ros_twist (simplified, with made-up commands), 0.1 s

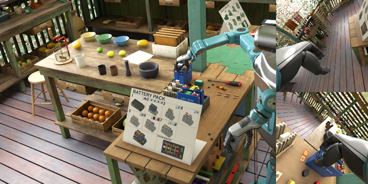R 435 -581 1000, 7 -6 -100, 77 -63 9, 45, tips 15 17 125, 21 77 125, 4 78 126. L 449 431 1195, 0 0 -100, -100 -1 0, 43, tips 15 -18 125, 21 -76 126, 5 -76 126. Base. Camera 826 1328 2036, -4 -86 -51, -99 12 -12

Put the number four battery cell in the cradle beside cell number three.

right_twist: {linear: {x: -0.003, y: 0.008, z: 0.002}, angular: {x: -0.02, y: -0.02, z: 0.00}}
right_gripper: {position: 0.045}
right_thumb: {thumb_x: 0.000, thumb_y: 0.000, thumb_z: 0.000}
right_index: {index_x: 0.000, index_y: 0.000, index_z: 0.000}
right_middle: {middle_x: 0.000, middle_y: 0.000, middle_z: 0.000}
left_twist: {linear: {x: 0.000, y: 0.000, z: 0.000}, angular: {x: 0.00, y: 0.00, z: 0.00}}
left_gripper: {position: 0.043}
left_thumb: {thumb_x: 0.000, thumb_y: 0.000, thumb_z: 0.000}
left_index: {index_x: 0.000, index_y: 0.000, index_z: 0.000}
left_middle: {middle_x: 0.000, middle_y: 0.000, middle_z: 0.000}
cmd_vel: {linear: {x: 0.000, y: 0.000}, angular: {z: 0.00}}
